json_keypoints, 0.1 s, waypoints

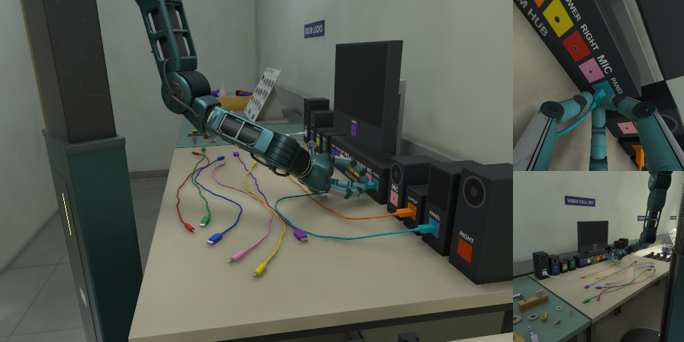R 411 -327 896, 81 -47 -34, -29 -84 47, 10, tips 0 -18 157, 11 6 152, -8 4 152. Base. Camera -305 -850 1210, 58 76 -30, 79 -62 -3
{"arm": {"points": [313.4, -270.5, 937.2, 415.3, -314.7, 889.3, 406.7, -339.4, 903.0], "thumb": [0.0, -18.0, 156.5], "index": [10.9, 6.3, 152.3], "middle": [-7.6, 4.4, 151.9]}, "base": [0.0, 0.0, 0.000]}

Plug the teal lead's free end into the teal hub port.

{"arm": {"points": [324.8, -275.8, 937.6, 425.7, -323.5, 892.3, 420.0, -340.3, 901.7], "thumb": [0.0, -9.0, 153.5], "index": [10.8, 6.3, 152.3], "middle": [8.4, -4.6, 142.9]}, "base": [0.2, 0.0, 0.000]}
